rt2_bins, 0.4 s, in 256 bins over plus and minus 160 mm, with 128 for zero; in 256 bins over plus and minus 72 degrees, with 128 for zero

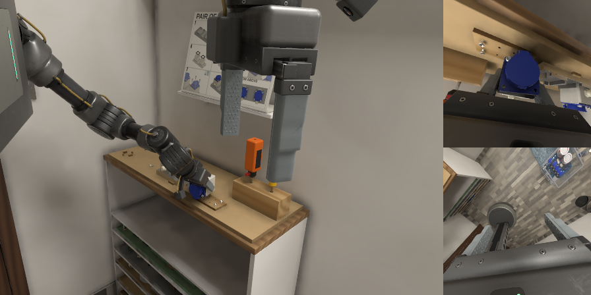R 442 -396 467, 0 0 -100, 0 -100 0, 110. L 585 261 68, 54 46 -71, -65 76 0, 60. Base. Camera 316 -661 570, 32 88 -35, 95 -32 5

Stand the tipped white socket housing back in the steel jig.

0 128 128 128 128 128 128 0 128 129 148 116 119 142 140 128 128 128
